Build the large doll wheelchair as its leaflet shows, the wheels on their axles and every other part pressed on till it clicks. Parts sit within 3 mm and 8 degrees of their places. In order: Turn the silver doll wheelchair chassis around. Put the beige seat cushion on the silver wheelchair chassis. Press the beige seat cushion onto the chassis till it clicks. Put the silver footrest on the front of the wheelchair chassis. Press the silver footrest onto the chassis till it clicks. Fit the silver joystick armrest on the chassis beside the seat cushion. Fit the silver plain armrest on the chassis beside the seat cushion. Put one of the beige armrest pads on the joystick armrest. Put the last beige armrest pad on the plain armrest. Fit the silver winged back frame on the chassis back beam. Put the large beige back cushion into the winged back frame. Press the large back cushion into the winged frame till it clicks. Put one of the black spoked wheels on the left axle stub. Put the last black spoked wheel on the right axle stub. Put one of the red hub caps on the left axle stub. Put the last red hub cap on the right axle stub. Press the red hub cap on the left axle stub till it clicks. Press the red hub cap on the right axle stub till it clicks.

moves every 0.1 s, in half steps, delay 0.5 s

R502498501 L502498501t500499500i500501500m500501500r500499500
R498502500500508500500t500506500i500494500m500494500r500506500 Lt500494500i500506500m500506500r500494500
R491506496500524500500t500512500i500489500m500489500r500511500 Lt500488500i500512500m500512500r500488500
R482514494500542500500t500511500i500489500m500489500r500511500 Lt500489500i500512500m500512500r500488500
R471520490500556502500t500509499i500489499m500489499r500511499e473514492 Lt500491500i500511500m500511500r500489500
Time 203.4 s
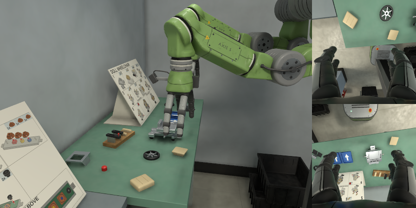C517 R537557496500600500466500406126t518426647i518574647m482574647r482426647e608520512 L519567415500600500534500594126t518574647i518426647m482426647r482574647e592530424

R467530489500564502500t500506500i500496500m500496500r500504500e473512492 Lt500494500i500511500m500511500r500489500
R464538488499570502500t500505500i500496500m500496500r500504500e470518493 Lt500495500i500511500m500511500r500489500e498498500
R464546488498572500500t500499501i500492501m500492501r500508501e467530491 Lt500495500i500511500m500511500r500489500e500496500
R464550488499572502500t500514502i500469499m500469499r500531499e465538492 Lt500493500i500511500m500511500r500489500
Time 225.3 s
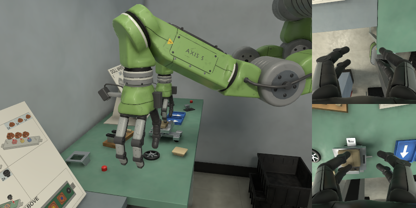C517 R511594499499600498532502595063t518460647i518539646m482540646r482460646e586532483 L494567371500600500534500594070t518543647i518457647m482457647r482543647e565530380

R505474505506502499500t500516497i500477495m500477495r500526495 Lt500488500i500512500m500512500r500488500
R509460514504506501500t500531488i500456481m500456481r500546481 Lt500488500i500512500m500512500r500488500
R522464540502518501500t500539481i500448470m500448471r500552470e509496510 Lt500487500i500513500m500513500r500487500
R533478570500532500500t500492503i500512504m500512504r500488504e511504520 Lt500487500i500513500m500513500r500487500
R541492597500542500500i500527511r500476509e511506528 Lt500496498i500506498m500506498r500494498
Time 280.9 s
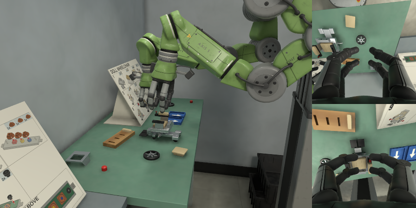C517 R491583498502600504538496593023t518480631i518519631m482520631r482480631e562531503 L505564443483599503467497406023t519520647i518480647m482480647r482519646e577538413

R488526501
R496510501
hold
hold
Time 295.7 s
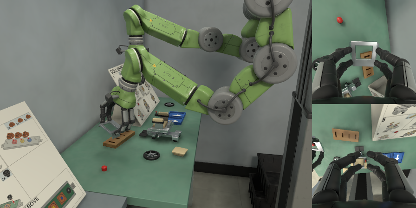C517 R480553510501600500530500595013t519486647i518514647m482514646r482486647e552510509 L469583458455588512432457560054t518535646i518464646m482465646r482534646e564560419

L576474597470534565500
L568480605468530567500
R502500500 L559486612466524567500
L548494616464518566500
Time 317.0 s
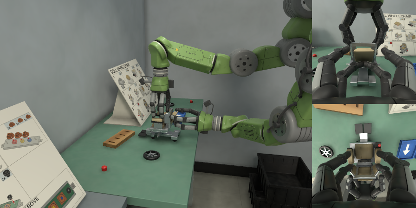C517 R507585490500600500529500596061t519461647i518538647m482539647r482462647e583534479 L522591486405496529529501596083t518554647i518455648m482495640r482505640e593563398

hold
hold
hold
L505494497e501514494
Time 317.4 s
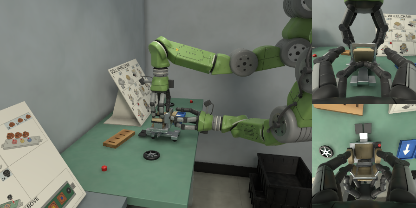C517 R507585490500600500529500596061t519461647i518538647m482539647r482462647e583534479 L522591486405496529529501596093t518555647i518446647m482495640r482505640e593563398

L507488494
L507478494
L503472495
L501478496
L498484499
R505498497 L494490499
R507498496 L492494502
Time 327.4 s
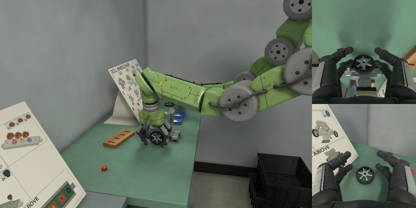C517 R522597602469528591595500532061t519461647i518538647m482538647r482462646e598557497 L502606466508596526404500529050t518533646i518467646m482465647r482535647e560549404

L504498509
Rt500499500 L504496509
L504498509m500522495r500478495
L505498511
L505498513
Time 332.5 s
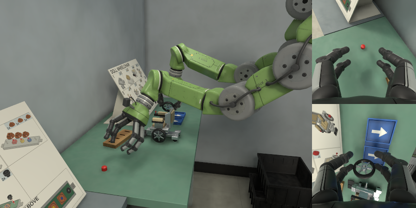C517 R518593534483598507597518486050t519467647i518533646m482535647r482464647e594547492 L469595435444569455429487569069t518543646i518457646m482457646r482542646e561551411

R502512491498502500500m500486497
R501502498r500515498
Rr500516498
Rm500486498
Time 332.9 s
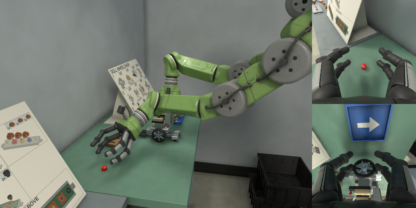C517 R516602517492597477596502472050t519467647i518533646m482535647r482464647e589546494 L460597427433544441434500575069t518543646i518457646m482457646r482542646e557549414

Rm500485497r500517497
hold
Rr500517497
Rm500484497r500518496
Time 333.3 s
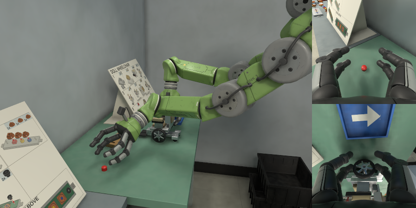C517 R516606514492596474596500471050t519467647i518533646m482535646r482464647e589547493 L460598427432543441434500575069t518543646i518457646m482457646r482542646e557549414

hold
Rm500483497r500519496
R501500496 Lt500495500i500505500m500506500r500495500
R498502492498498500500m500482497r500519496 Lt500489500i500511500m500511500r500489500
R498502490r500520496 Lt500488500i500512500m500512500r500488500
R498500490 Lt500488500i500512500m500512500r500488500
R499498488m500481497 Lt500490500i500512500m500511500r500489500
R499498486r500521495 Lt500497499i500505499m500504499r500495499
R498498484m500480496 Lt500499500i500501500m500500501r500499500
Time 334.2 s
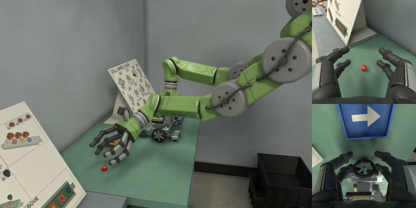C517 R516606514492596474596500471050t519467647i518533646m482535647r482465647e589547493 L460598427432543441434500575068t518542646i518458646m482458646r482542646e557549414

R498498482 Lt500498500i500503500m500503500r500497500
R496498482m500479495r500521495 Lt500496500i500505500m500504500r500495500
R496498482 Lt500499500i500500501m500501500r500499500
R499498486m500478495r500522495 Lt500499500i500501500m500501500r500499500
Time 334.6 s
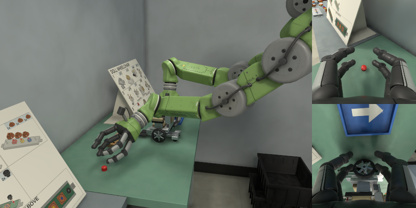C517 R515606512492596473596500472050t519467647i518533646m482536647r482465647e589547492 L459598427432543441434500575036t518526646i518473646m482473646r482527647e557549414

R500498492m500478495 Lt500496499i500506499m500506499r500494499
R501498496m500477495 Lt501500500i500502500m500501500r500499500
Rr500523494 Lt500497500i500506499m500505499r500494499
Lt500502501i500497501m500498501r500503501
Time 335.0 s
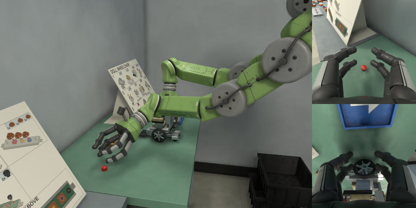C517 R514607509492596473596500472050t519467647i518533646m482536647r482465647e589548491 L460598427432543441434500575032t518524646i518476646m482475646r482524646e557549414

Rm500476494
Rt500495500i500506501m500482496r500518496 L501506498
Rt500490500i500510500m500487497r500512497 L500522498498498500500
Rm500488497r500511497 L500534498
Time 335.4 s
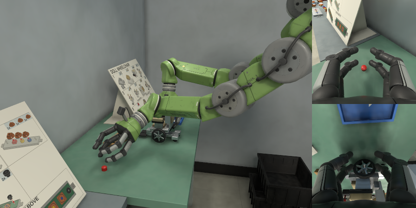C517 R514607507492596473596500471050t519467647i518533646m482535647r482465647e589548491 L460598427432543441434500575025t519521646i518480646m482479646r482520646e557549414

Rm500490497r500510497 L500536498
Ri500503500m500491498r500509498 L501532498
Rm500493498r500507498 L503524497e488492511
Rm500494499r500506499 L503514497
Rm500495499r500505499
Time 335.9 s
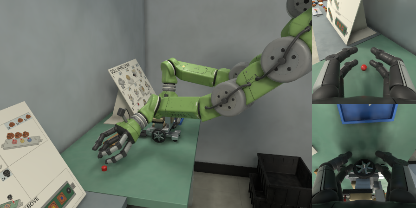C517 R514606507492596473596500472058t519463647i518537647m482535647r482465647e589548491 L459600427432543440434500575030t518523647i518477647m482477647r482523647e556548415

Rm500496500r500503500
Rm500498500r500502500 L503500497
Rm500499500r500501500
Rm500500501r500500499
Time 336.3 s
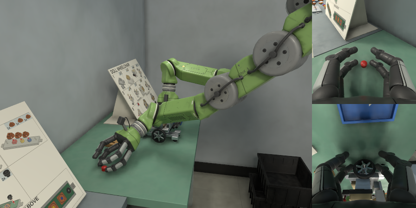C517 R514607507492596473596500472070t519457647i518543647m482536646r482464646e589549491 L459607427432542439434501575030t518523647i518477647m482477647r482523647e553546418

Rm500501500r500499500 Lr500501500
Rm500502500r500498500
Rm500503500r500497501
Rm500504500r500496501 Lt500499500i500502500m500501500r500499500
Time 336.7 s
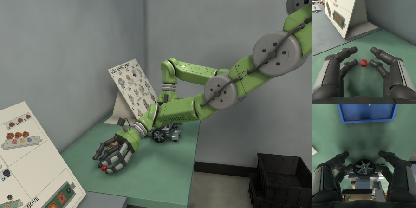C517 R514607507492596473596500472070t519457647i518543647m482536646r482463646e589548491 L459607427432542440434500575030t518523647i518477647m482477647r482523647e553545418

Rm500504500r500496500 Lt500495500i500505500m500505500r500495500
Rm500503500r500497500 L502502500
L504502499500500500500t500495500i500506500m500505500r500494500
Lt500495500i500506500m500505500r500494500
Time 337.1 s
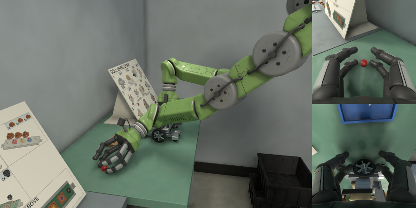C517 R514606507492596473596500472070t519457647i518543647m482538646r482462646e589548491 L459607427432542440434500575030t518523647i518477647m482477647r482523647e553545418

Lt500495500i500506500m500505500r500494500
Lt500495500i500506500m500505500r500493499
L503502495t500495500i500506500m500505500r500492499
Lt500495500i500506500m500505500r500492499
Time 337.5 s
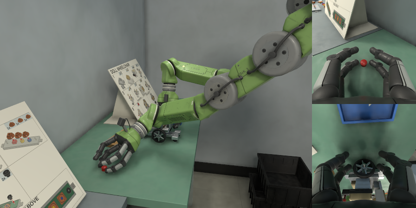C517 R514606507492596473596500472070t519457647i518543647m482542646r482458646e589548491 L459607427432542440434500575022t518519647i518481647m482481647r482521647e552545419

Lt500495500i500506500m500501500r500497499
Lt500495500i500506500m500500499
Lt500497500i500502500m500503499r500495499
Lt500497498i500506497m500509497r500489497
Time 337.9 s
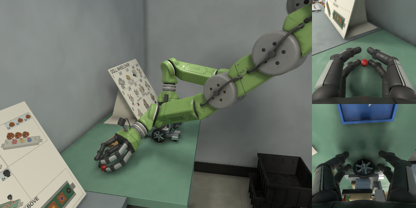C517 R514606507492596473596500472070t519457647i518543647m482542646r482458646e589548491 L459607427432542440434500575011t518514647i518487647m482485647r482518648e552545418

R505490511 L508486498503500497500t500493496i500512493m500516494r500483494
R511480530 L513464503511500495500t500490494i500516491m500520491r500478491
R520466551508498500500 L529452520530498489500t500497498i500505497m500509496r500490496
R530454567521496503500 L552456537553494480500t500499499i500502498m500507497r500492497
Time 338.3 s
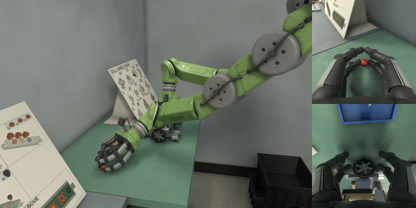C517 R514606507492596473596500472070t519457647i518543647m482542646r482458646e589548491 L459607427432542440434500575000t518508647i518493647m482486647r482517648e552545419

R538456586536492506500e527490500 L565466549567492470500t500500499e520512481
R547466604549488507500 L568474554572490465500
R551478613555486508500 L566482556573488462500i500503499
R552484617557486505500 L566492554571484459500
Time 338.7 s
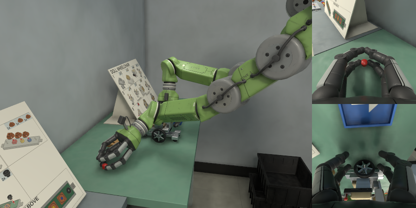C517 R515605510492596473596500472070t519457647i518543647m482542646r482458646e589548492 L460605428433545441434498575000t518506646i518495646m482487647r482515647e556548415

R550486620558486503500 L564496555567482454500
R550490620560486502500 L566502554564480448500
R552494619562488500500 L566508554561480445500
R555496621561488498500 L566516553559480443500t500497500i500503499
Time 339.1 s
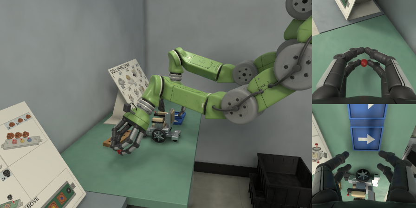C517 R522597528489599495597510478070t519457647i518543647m482542646r482458646e595546492 L472598438446577465428480567000t518508645i518495645m482486647r482515647e563553408

R552500619561490498500 L556522547548482450500
R552502619561490496500 L544526537537486456500
R553506621562492494500 L529530528524490470500
R553510621562494494500 L517534521513494485500
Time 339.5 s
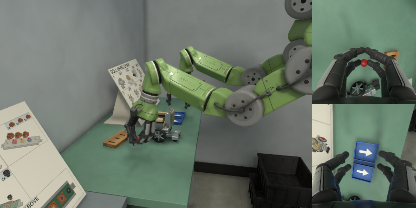C517 R532594554484593532598519494070t519457647i518543647m482542646r482458646e604551490 L487598451475597503415477547000t518508645i518495645m482486647r482515647e563552403

R550514618560494492500 L509524510505498495500
R549516612558496493500 L503510503
R539514589548496493500
R529514561536496496500 L501500498
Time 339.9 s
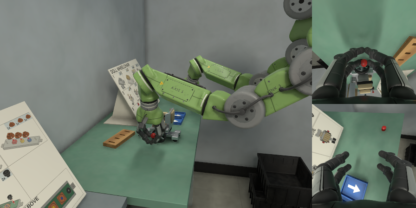C517 R543594580482573565598516509070t519457647i518543647m482542646r482458646e611557488 L499602462506594535405495531000t518507646i518494646m482486647r482515647e561551400

R516506533522498497500
R507502511
hold
hold
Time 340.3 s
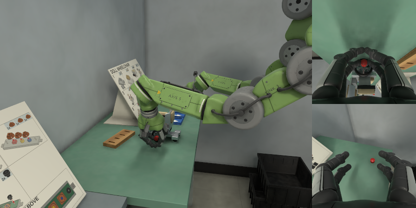C517 R553595606483543589599505516070t519457647i518543647m482542646r482458646e613560491 L501607465512591540404500529000t518507646i518494646m482486647r482515647e560552400

R500498498
hold
hold
hold
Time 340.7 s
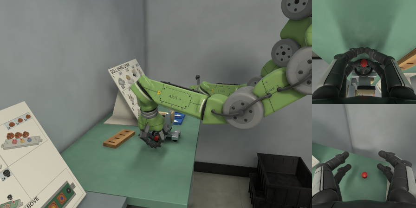C517 R557597615483528595598499518070t519457647i518543647m482542646r482458646e612561495 L501607465512591540404500529000t518507646i518494646m482486647r482515647e560552400

hold
Rt500504500i500496500m500496500r500504500 L505500503502500500500
Rt500510500i500490500m500490500r500510500 L506500509
Rt500512500i500488500m500488500r500512500 L507500511
Rt500512500i500488500m500488500r500512500 L504498509
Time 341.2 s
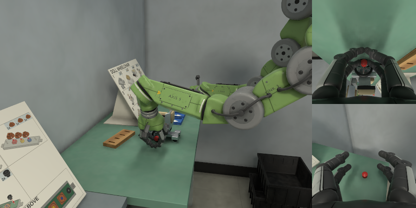C517 R557597615483528595598499518070t519457647i518543647m482542646r482458646e612561495 L501607465512591540404500529000t518507646i518494646m482486647r482515647e560552400

Rt500512500i500488500m500488500r500512500 L504500507
Rt500503499i500495499m500496499r500504499 L504498507
Rt500507498i500489497m500489497r500511497 L507498511
Rt500502500i500497500m500497500r500503500 L507498513
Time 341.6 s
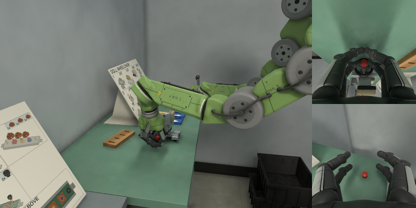C517 R557597615483528595598499518054t519465647i518536647m482535647r482465647e612561495 L502607467512591541404500529000t518507646i518494646m482486647r482515647e560552400

Rt500504500i500495500m500495500r500505500
Rt500499501i500502502m500502502r500498502
Rt500502500i500497500m500497500r500503500
Rt500500501i500501501m500501501r500499501
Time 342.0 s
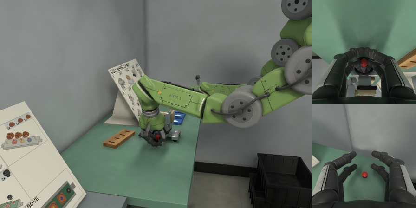C517 R557597615483528595598499518036t519474646i518526646m482526646r482474646e612561495 L503607468512591541404500529000t518507646i518494646m482486647r482515647e560552401

R501500498 Lm500508498
R503514497t500499500 Lt500502499i500499499m500504498r500496498
R503530497500498502500i500501500r500499500 Lt500509500i500490500m500497499r500502499
R503538495m500501500 Lt500514500i500485500m500493499r500506499
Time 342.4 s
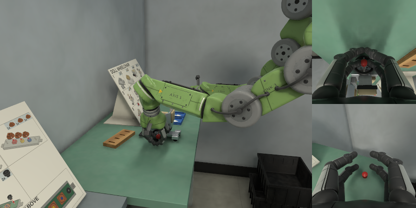C517 R557597615483528595598499518028t519478646i518522646m482521646r482478646e612561495 L503607470512591541404500529000t518507646i518494646m482486647r482515647e560552402

R501534496 Lt500512501i500486501m500492500r500507500
R501526498 Li500491501
R501518498 Lm500497500r500503500
Lr500501500
R501500498
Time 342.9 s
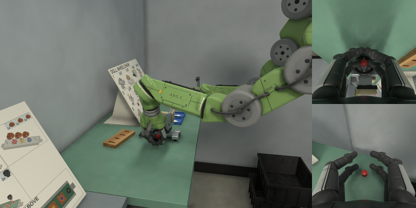C517 R557602615482527594598500519029t519477646i518523647m482522647r482478647e611562496 L503607470512591541404500529006t518512646i518490645m482485647r482516647e560552402

hold
hold
Rt500502500i500497500m500497500r500503500
Rt500504500i500495500m500495500r500505500
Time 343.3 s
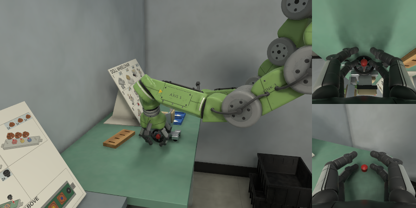C517 R557607615482527594598500519030t519477646i518523647m482523647r482477647e611562497 L503607470512591541404500529026t518521647i518479646m482478647r482522647e560552402

Rt500504500i500495500m500495500r500505500
Rt500504500i500494500m500494500r500505500
Rt500504500i500494500m500494500r500505500
Rt500504500i500494500m500494500r500505500
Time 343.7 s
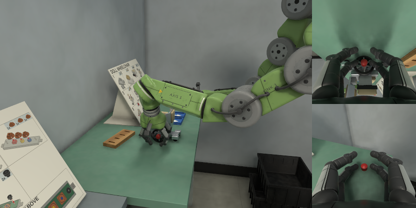C517 R557607615482527594598500519030t519477646i518523647m482523647r482477647e611562497 L503607470512591541404500529027t518522647i518479646m482478646r482522647e560552402

Rt500504500i500494500m500494500r500505500
Rt500504500i500494499m500499499r500501499
Rt500504500i500494500
Rt500504500i500495500m500500499
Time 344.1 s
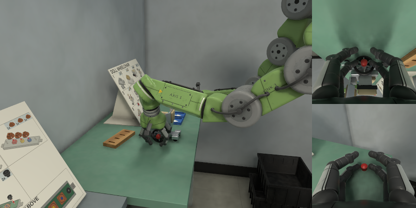C517 R557607615482527594598500519021t519481646i518518647m482518647r482482647e611562497 L503607470512591541404500529027t518522647i518479646m482478646r482522647e560552402

Rt500504500i500495500
Rt500504500r500501500
Rt500504500
Rt500505500
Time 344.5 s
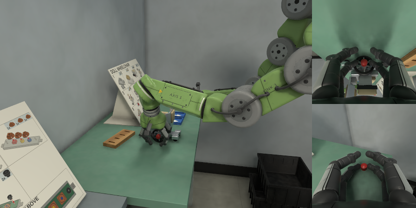C517 R557607615482527594598500519009t519486646i518511647m482515648r482484648e611562497 L503607470512591541404500529027t518522647i518479646m482478646r482522647e560552402

Rt500502499i500496498m500496499r500504499
Rt500502498i500494497m500494498r500506498
R499494496 L499498496
R497476488496500501500t500504499i500493498m500493498r500507498 L496492484
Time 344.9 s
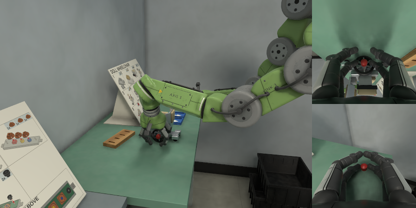C517 R557607615482527594598500519000t519491647i518506647m482516647r482483647e611562497 L503607470512591541404500529027t518522647i518479646m482478646r482522647e560552402

R492456475488500503500t500504499 L493484471500500498500
R479452443472502504500 L498470464494498499500
R465462410457502508500 L506460464488500503500
R453472386446502508500 L517476469481500506500
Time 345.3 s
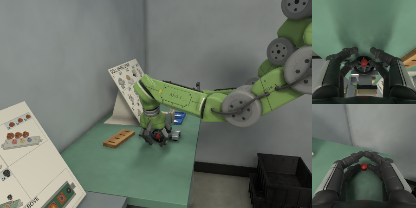C517 R557607615482527594598500519000t519492647i518505647m482515647r482484647e611562497 L503607470512591541404500529027t518522647i518479646m482478646r482522647e560552402

R449478378442504507500 L526504480477500507500
R447484377438506508500t500503498 L523524495482500504500
R447488379438508506500 L512530507
R447490379437508504500i500495497 L504522507
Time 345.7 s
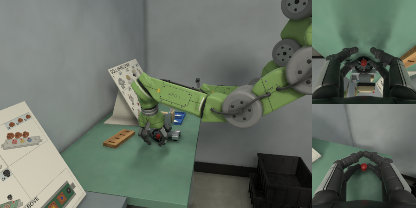C517 R555601610482536592598504518000t519492647i518505647m482514647r482484647e613561492 L502604466512591539404501528027t518522647i518479647m482478646r482522647e560551400

R447492379437510502500
R449494378438514500500
R449498378438514498500 L503498497
R450502380437514496500t500503499
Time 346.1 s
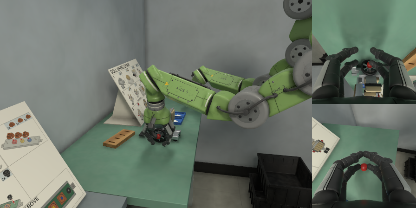C517 R545597585481567572598516512000t519492647i518504647m482514647r482484647e613558487 L506603461508596527404500528027t518522647i518479647m482478646r482522647e564552400

R450504380439516494500
R450510382440516491500
R453516386442516491500
R461520404453512490500i500496498
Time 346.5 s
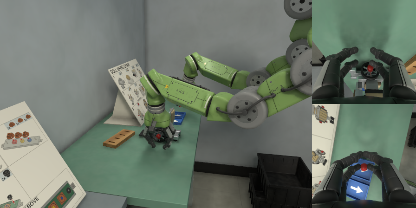C517 R533597556483592535598520495000t519492646i518504646m482514647r482484647e604551489 L506606462508596527404501528027t518522647i518479647m482478646r482522647e564552401

R473522428465510492500
R483526453478506495500
R491528471489504498500t500502499
R499518486
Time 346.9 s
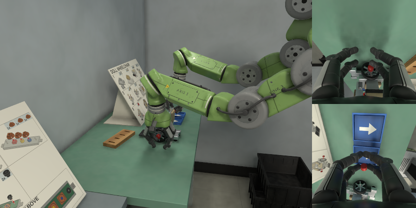C517 R522599530489599495597510479000t519492646i518504646m482514647r482484647e594546493 L506606462508596527404500528027t518522647i518479647m482478646r482522647e564552401

R501506494
hold
hold
hold
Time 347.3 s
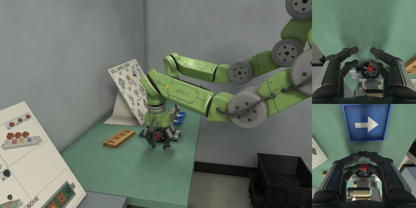C517 R517604516493596474596500473000t519492646i518505646m482514647r482484647e589545494 L506606462508596527404500528027t518522647i518479647m482478646r482522647e564552401

hold
hold
hold
R501500494
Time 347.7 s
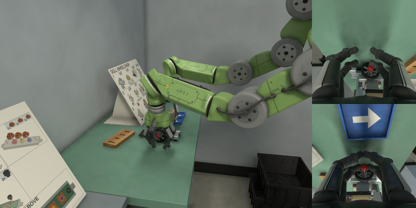C517 R516606515492596474596500472000t519491646i518504646m482514647r482484647e589546494 L506606462508596527404500528027t518522647i518479647m482478646r482522647e564552401

R499502488
R498502484
R498500484
R498498484
R498498482
R499498486
hold
